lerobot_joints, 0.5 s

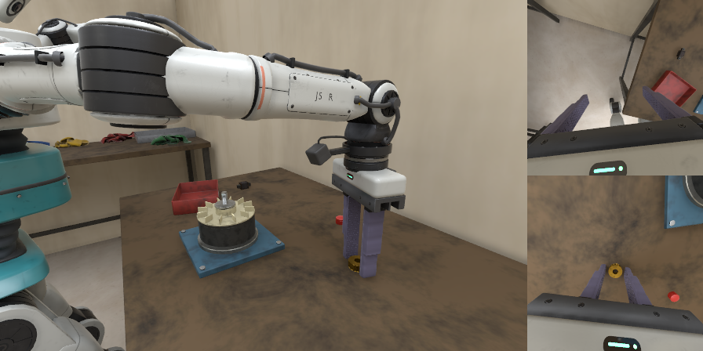R joints 57 84 -64 64 90 -83 -161, 369 -668 14, 0 0 -100, 63 77 0, 44. L joints 125 16 -113 76 125 -87 53, 500 80 239, 0 0 -100, 0 -100 0, 128. Torso joints 349. Base. Camera -35 -801 292, 74 61 -29, 63 -78 -5
{"right_j1.pos": 56.9, "right_j2.pos": 83.8, "right_j3.pos": -63.9, "right_j4.pos": 64.4, "right_j5.pos": 90.0, "right_j6.pos": -82.5, "right_j7.pos": -160.9, "right_grip.pos": 34, "left_j1.pos": 124.6, "left_j2.pos": 15.8, "left_j3.pos": -113.2, "left_j4.pos": 76.1, "left_j5.pos": 125.1, "left_j6.pos": -87.4, "left_j7.pos": 52.5, "left_grip.pos": 100, "t1.pos": 349.2, "forward.pos": 0.0, "left.pos": 0.0, "turn_left.pos": 0.0}

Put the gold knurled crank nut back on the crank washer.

{"right_j1.pos": 58.2, "right_j2.pos": 84.6, "right_j3.pos": -62.8, "right_j4.pos": 65.7, "right_j5.pos": 89.4, "right_j6.pos": -84.9, "right_j7.pos": -160.3, "right_grip.pos": 0, "left_j1.pos": 124.7, "left_j2.pos": 16.0, "left_j3.pos": -113.2, "left_j4.pos": 76.2, "left_j5.pos": 125.1, "left_j6.pos": -87.4, "left_j7.pos": 52.5, "left_grip.pos": 100, "t1.pos": 349.2, "forward.pos": -0.1, "left.pos": 0.0, "turn_left.pos": 0.0}
